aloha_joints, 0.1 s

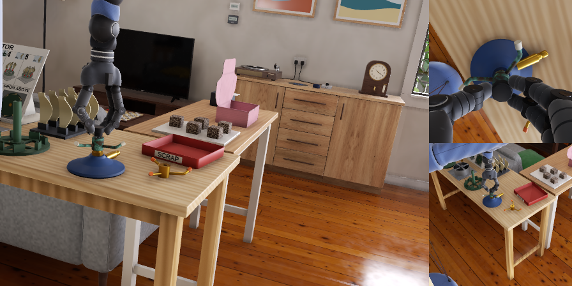R joints 4 104 -36 121 -55 -3 -156, 423 -663 125, 0 0 -100, 1 -100 0, 21, tips 0 -22 176, 15 20 177, -15 21 178. Torso joints 806. Base. Camera -625 -103 431, 70 -67 -26, -66 -74 12
[0.067, 1.819, -0.626, 2.104, -0.966, -0.053, -2.724, 0.14, 0.000, -0.022, 0.176, 0.015, 0.020, 0.177, -0.015, 0.021, 0.178, 0.806, 0.000, 0.000, 0.000]

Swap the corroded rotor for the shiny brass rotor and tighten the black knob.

[0.060, 1.828, -0.623, 2.107, -0.959, -0.046, -2.844, 0.04, 0.000, -0.012, 0.172, 0.015, 0.015, 0.175, -0.015, 0.014, 0.176, 0.806, 0.000, 0.000, 0.000]
